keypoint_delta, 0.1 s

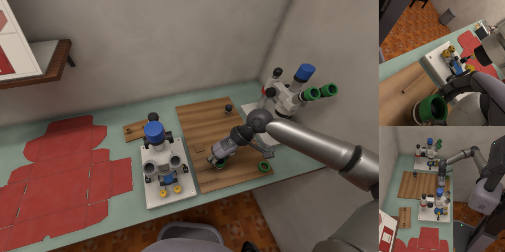R 106 524 231, -1 100 2, -94 0 -33, 29, tips 11 17 104, 19 59 105, 5 58 104, -9 36 47. Base. Camera 591, 0 81 59, 100 0 0

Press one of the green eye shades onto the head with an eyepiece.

R500488501488501493516501503t504530490i500485496m500487496r500500501 B500500500
